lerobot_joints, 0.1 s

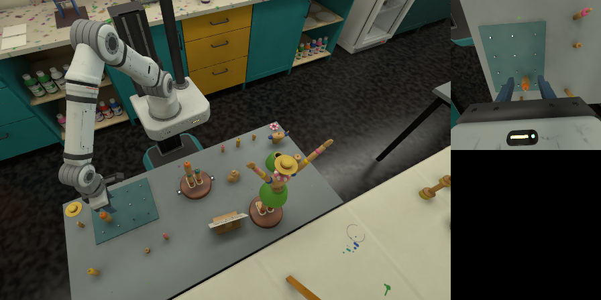R joints 44 30 104 1 46 50, 440 -362 866, 0 1 -100, 100 -7 0, 50. Torso joints 425. Base. Camera 924 -171 1662, -49 30 -82, 51 86 1
{"j1.pos": 43.8, "j2.pos": 30.5, "j3.pos": 103.9, "j4.pos": 0.7, "j5.pos": 46.0, "j6.pos": 49.8, "grip.pos": 45, "t1.pos": 425.1, "forward.pos": 0.0, "left.pos": 0.0, "turn_left.pos": 0.0}

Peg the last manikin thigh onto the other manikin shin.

{"j1.pos": 47.2, "j2.pos": 34.7, "j3.pos": 98.5, "j4.pos": 0.2, "j5.pos": 46.8, "j6.pos": 46.8, "grip.pos": 45, "t1.pos": 425.2, "forward.pos": 0.1, "left.pos": 0.0, "turn_left.pos": 0.0}
